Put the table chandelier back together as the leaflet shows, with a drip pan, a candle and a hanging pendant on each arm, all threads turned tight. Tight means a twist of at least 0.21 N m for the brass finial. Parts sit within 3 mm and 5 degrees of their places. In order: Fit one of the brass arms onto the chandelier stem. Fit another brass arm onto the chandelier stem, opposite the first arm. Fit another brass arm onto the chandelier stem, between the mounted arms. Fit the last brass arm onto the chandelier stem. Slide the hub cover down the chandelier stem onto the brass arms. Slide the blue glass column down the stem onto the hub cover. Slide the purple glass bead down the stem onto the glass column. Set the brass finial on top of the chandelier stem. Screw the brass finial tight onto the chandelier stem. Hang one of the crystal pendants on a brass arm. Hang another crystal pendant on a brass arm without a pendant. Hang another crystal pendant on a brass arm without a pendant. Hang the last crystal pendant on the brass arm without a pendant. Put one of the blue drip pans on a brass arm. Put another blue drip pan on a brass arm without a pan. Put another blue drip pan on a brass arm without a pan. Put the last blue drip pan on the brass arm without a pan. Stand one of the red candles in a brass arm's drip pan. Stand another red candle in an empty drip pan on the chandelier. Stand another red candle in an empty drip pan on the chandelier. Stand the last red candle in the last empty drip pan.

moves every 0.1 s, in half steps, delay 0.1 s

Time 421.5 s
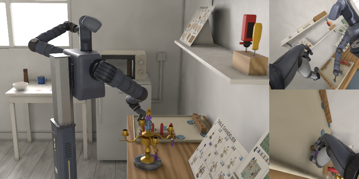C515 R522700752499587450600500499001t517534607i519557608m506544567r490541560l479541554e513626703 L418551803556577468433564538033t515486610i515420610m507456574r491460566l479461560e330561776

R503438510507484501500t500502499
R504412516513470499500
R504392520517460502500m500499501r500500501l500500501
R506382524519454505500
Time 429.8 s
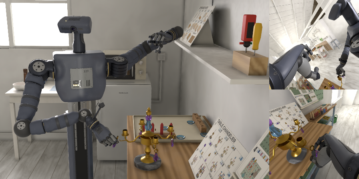C515 R481667614567569527534504406001t518534607i519556608m506544568r490541560l478540555e362646609 L527551668456577453553564556033t515486610i515420610m507456574r491460566l479461560e522561760

R499506498
hold
R500500500
hold
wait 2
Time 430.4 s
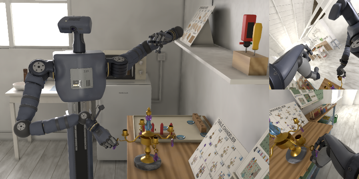C515 R481669614567569527534503406001t518534607i519556608m506544568r490541560l478540555e361647611 L527551668456577453553564556033t515486610i515420610m507456574r491460566l479461560e522561760

R509500500e510496494
R517502502
R518506504
R514510504
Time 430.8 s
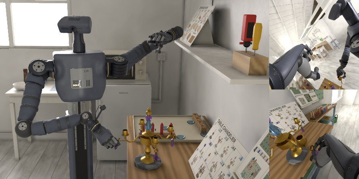C515 R483669615567569527534503406001t518534607i519556608m506544568r490541560l478540555e363647610 L527551668456577453553564556033t515486610i515420610m507456574r491460566l479461560e522561760

R510510501503500494500
R508506502505498488500
R504502500503498485500
R504502500505498484500
